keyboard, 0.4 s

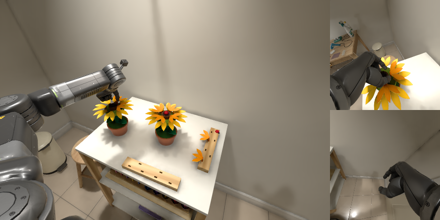R 528 368 170, -14 98 16, 75 0 66, 17, tips 15 25 125, 15 69 126, 7 44 74, -10 41 66, -21 39 59. L -259 449 640, 14 94 31, 93 -2 -36, 12, tips 15 -28 124, 15 -65 125, 6 -44 74, -10 -40 66, -22 -39 59. Base. Head 30 39. Camera 1465, 0 63 77, 100 0 0

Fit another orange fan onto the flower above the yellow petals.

L> r9 s1
